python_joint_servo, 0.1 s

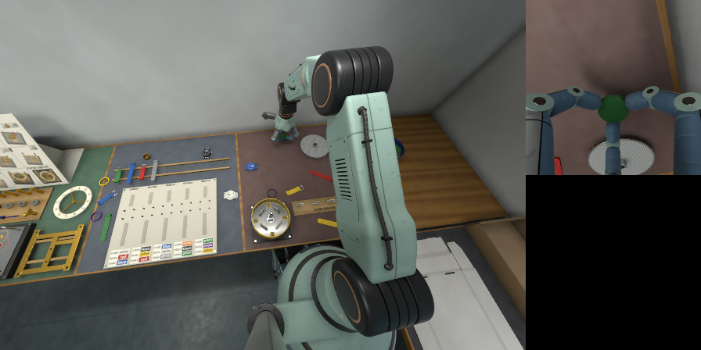R joints -5 47 81 -1 43 58, 572 51 836, 1 0 -100, 61 -80 1, 32, tips 0 -24 132, 21 12 132, -21 12 132. Torso joints 280. Base. Head -6 63. Camera 35 203 1510, 45 -5 -89, -11 -99 0
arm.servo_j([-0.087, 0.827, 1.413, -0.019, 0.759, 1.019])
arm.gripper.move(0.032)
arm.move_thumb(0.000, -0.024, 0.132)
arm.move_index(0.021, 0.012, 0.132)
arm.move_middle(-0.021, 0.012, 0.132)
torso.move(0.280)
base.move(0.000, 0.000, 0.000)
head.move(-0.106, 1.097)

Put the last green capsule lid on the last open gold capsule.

arm.servo_j([-0.087, 0.824, 1.412, -0.019, 0.765, 1.019])
arm.gripper.move(0.017)
arm.move_thumb(0.000, -0.022, 0.132)
arm.move_index(0.019, 0.011, 0.131)
arm.move_middle(-0.018, 0.010, 0.131)
